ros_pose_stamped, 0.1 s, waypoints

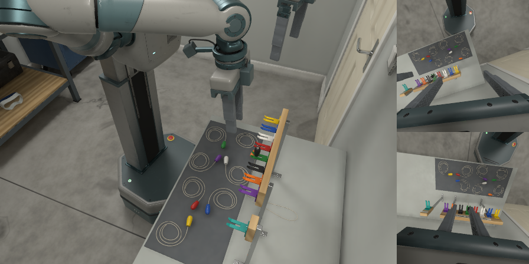R 576 -278 1198, 14 2 -99, -18 98 -1, 38. L 585 -24 1289, 0 0 -100, 0 100 0, 128. Camera 777 -734 1697, -38 56 -74, 83 55 -1
right_pose: {position: {x: 0.5759, y: -0.2782, z: 1.1981}, orientation: {x: -0.088, y: 0.993, z: 0.003, w: 0.072}}
right_gripper: {position: 0.0381}
left_pose: {position: {x: 0.5852, y: -0.0238, z: 1.2893}, orientation: {x: 0.001, y: -1.000, z: -0.001, w: 0.001}}
left_gripper: {position: 0.1280}

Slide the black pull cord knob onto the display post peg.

right_pose: {position: {x: 0.6232, y: -0.2350, z: 1.1316}, orientation: {x: -0.090, y: 0.993, z: 0.006, w: 0.078}}
right_gripper: {position: 0.0385}
left_pose: {position: {x: 0.5850, y: -0.0237, z: 1.2892}, orientation: {x: 0.001, y: -1.000, z: 0.000, w: 0.000}}
